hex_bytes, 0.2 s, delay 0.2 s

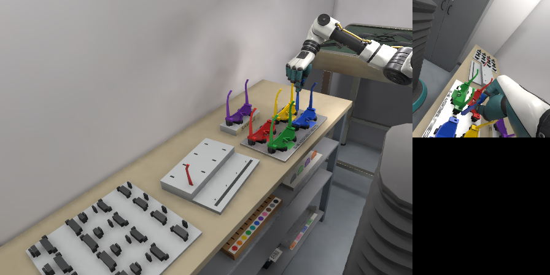R 308 504 1022, -14 97 -19, -72 -23 -65, 0, tips 16 37 124, 17 52 126, 6 45 63, -10 43 56, -22 42 51. Base. Camera 697, -5 56 82, 100 9 0

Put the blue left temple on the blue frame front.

7F67E6886800800800FFF800800800800800800800800800800800800800800800800800800
